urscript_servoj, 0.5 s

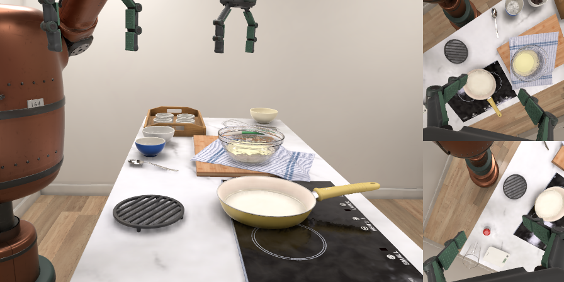R joints 117 37 -82 72 -61 98 -120, 509 30 412, 0 0 -100, 0 100 0, 138. L joints 124 12 98 105 58 96 86, 437 520 406, 0 0 -100, 0 100 0, 128. Torso joints 491. Camera 1104 -350 450, -62 73 -27, 75 66 4
servoj([2.0454, 0.6508, -1.4321, 1.2528, -1.0729, 1.7102, -2.0907]) # right
rq_move(0) # right
servoj([2.1585, 0.2007, 1.7035, 1.8318, 1.0160, 1.6745, 1.5090]) # left
rq_move(19) # left
set_torso([0.491])

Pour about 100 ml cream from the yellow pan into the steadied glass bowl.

servoj([2.0134, 0.1555, 1.8209, 1.8217, 1.3075, 1.5469, 1.7539]) # left
rq_move(138) # left
